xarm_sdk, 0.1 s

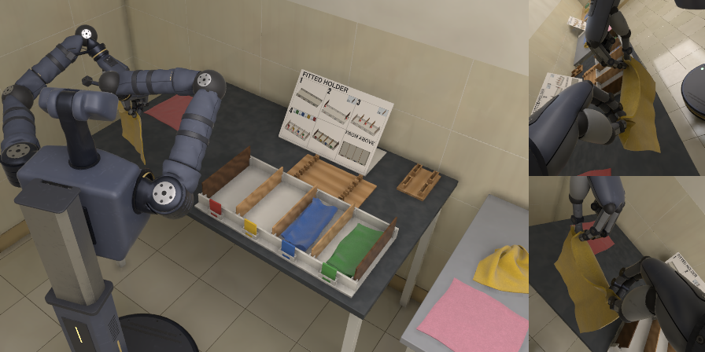R 450 76 332, 7 0 -100, 100 -3 7, 1, tips 16 41 122, 23 56 124, 6 56 123, -10 43 56, -22 41 51. L 540 184 331, -2 -7 -100, 24 97 -8, 0, tips 17 -40 123, 23 -56 125, 6 -53 123, -10 -43 56, -22 -42 51. Base. Camera -836 -724 1336, 73 19 -66, 28 -96 2
right.set_servo_cartesian([450.1, 75.7, 331.7, 175.7, -0.1, 88.1])
right.set_gripper_position(7)
right.move_thumb(15.7, 40.5, 122.1)
right.move_index(23.5, 56.2, 123.9)
right.move_middle(5.9, 56.4, 123.3)
right.move_ring(-10.4, 43.2, 56.3)
right.move_little(-21.6, 41.5, 51.2)
left.set_servo_cartesian([540.0, 183.7, 330.8, -175.6, 0.0, 166.1])
left.set_gripper_position(0)
left.move_thumb(16.7, -40.5, 123.1)
left.move_index(23.4, -55.6, 124.7)
left.move_middle(5.8, -53.2, 123.1)
left.move_ring(-9.7, -42.6, 56.0)
left.move_little(-21.9, -41.8, 50.8)
base.move(0.0, 0.0, 0.0)

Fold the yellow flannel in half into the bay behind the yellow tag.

right.set_servo_cartesian([448.7, 78.1, 332.9, 175.8, -0.2, 87.6])
right.set_gripper_position(0)
right.move_thumb(16.9, 52.5, 117.4)
right.move_index(22.4, 50.7, 122.0)
right.move_middle(5.8, 52.5, 121.3)
right.move_ring(-10.6, 43.5, 56.1)
right.move_little(-21.2, 41.6, 51.9)
left.set_servo_cartesian([540.3, 186.1, 331.7, -175.8, -0.1, 165.7])
left.move_thumb(17.3, -54.1, 117.9)
left.move_index(21.8, -47.5, 121.6)
left.move_middle(5.6, -49.3, 121.2)
left.move_ring(-9.8, -42.8, 55.9)
left.move_little(-21.6, -41.9, 50.7)
